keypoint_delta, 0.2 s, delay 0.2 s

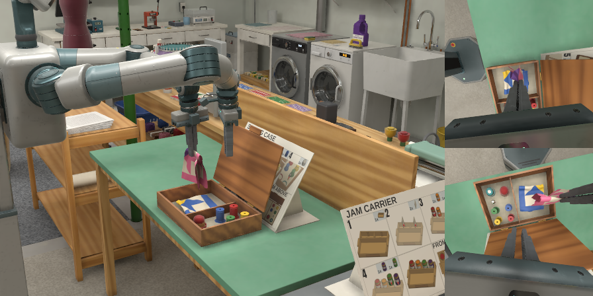R 20 663 1814, 2 100 7, -17 -6 98, 14. L -111 705 1917, 5 100 4, 86 -6 50, 2. Base. Camera 913, 0 34 94, 100 0 0

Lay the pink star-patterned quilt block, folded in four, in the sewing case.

R553459500505500489485504482 L548556487523494511515499507 B500500500
